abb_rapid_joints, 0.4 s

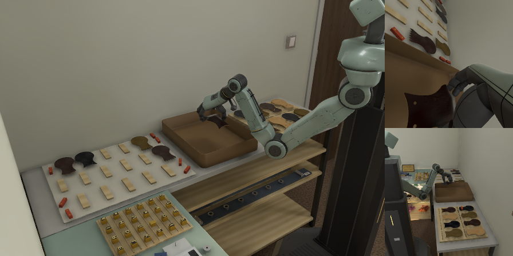R joints 58 36 114 -12 -108 -32, 359 -544 161, -32 -31 -89, 73 -68 -2, 82, tips 19 5 148, 31 106 150, 8 106 150, -13 49 78. Torso joints 513. Base. Camera 1256 682 879, -47 -75 -45, -84 54 -2
MoveAbsJ [58.0,36.0,114.2,-11.7,-107.7,-32.2], vmax, fine, tool0;
g_MoveTo 82.0;
Set_thumb [19.2,4.8,148.4];
Set_index [30.7,106.0,150.0];
Set_middle [7.9,105.7,149.8];
Set_ring [-13.4,48.6,78.0];
Set_torso [512.7];
Set_base [0.0,0.0,0.0];

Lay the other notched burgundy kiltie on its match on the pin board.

MoveAbsJ [57.9,36.1,114.1,-11.7,-107.7,-32.2], vmax, fine, tool0;
g_MoveTo 79.6;
Set_thumb [19.2,6.3,148.4];
Set_index [30.5,104.5,150.1];
Set_middle [7.9,105.8,149.8];
Set_ring [-13.3,48.5,77.6];
Set_base [-112.8,-0.1,0.2];
